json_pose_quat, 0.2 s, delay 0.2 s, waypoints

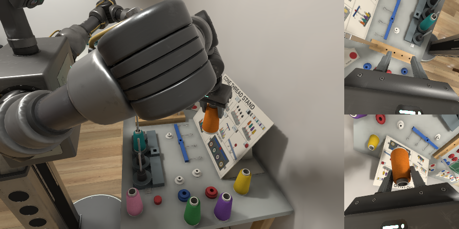R 562 -181 315, 33 26 -91, -63 77 0, 45. L 439 232 243, 2 -42 -91, -100 -6 0, 52. Base. Camera 291 -661 675, 22 79 -57, 96 -27 1
{"right": {"position": [0.562, -0.181, 0.315], "rotation": [0.204, -0.328, 0.920, 0.071], "gripper": 0.045}, "left": {"position": [0.439, 0.232, 0.243], "rotation": [0.150, 0.712, -0.668, 0.157], "gripper": 0.052}, "base": [0.000, 0.000, 0.000]}

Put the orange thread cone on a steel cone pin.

{"right": {"position": [0.492, -0.099, 0.315], "rotation": [0.202, -0.348, 0.912, 0.075], "gripper": 0.035}, "left": {"position": [0.440, 0.233, 0.243], "rotation": [0.147, 0.714, -0.666, 0.156]}, "base": [0.000, 0.000, 0.001]}
